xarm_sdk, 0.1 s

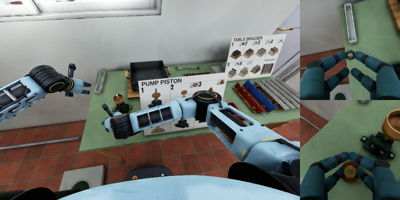R 389 161 881, 51 41 -75, 63 -78 0, 0, tips 19 -8 127, 19 4 126, -19 17 131, -19 -16 131. L 543 306 968, 58 8 -81, -12 -98 -18, 13, tips 19 15 130, 19 -14 131, -19 -9 129, -19 9 129. Base. Camera 125 -7 1378, 60 -6 -80, -10 -99 0
right.set_servo_cartesian([388.8, 160.7, 880.7, 179.9, -41.1, 39.0])
right.set_gripper_position(0)
right.move_thumb(18.6, -8.2, 127.4)
right.move_index(18.6, 4.3, 126.2)
right.move_middle(-18.6, 16.6, 130.6)
right.move_ring(-18.6, -16.3, 130.6)
left.set_servo_cartesian([542.7, 305.9, 968.4, -167.6, -34.2, -13.8])
left.set_gripper_position(101)
left.move_thumb(18.6, 15.1, 130.4)
left.move_index(18.6, -14.4, 130.6)
left.move_middle(-18.6, -8.5, 128.9)
left.move_ring(-18.6, 9.5, 128.9)
base.move(0.0, 0.0, 0.0)

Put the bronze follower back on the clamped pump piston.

right.set_servo_cartesian([388.8, 160.5, 882.4, 179.9, -41.1, 38.9])
right.set_gripper_position(78)
right.move_thumb(18.6, -14.1, 130.4)
right.move_index(18.6, 13.2, 130.1)
right.move_middle(-18.6, 12.6, 129.6)
right.move_ring(-18.6, -12.3, 129.6)
left.set_servo_cartesian([542.7, 305.7, 968.5, -167.6, -34.2, -13.8])
left.set_gripper_position(0)
left.move_thumb(18.6, 11.6, 129.3)
left.move_index(16.6, -8.4, 128.5)
left.move_middle(-18.6, -8.9, 128.7)
left.move_ring(-18.6, 9.1, 128.9)
base.move(0.1, 0.2, 0.0)
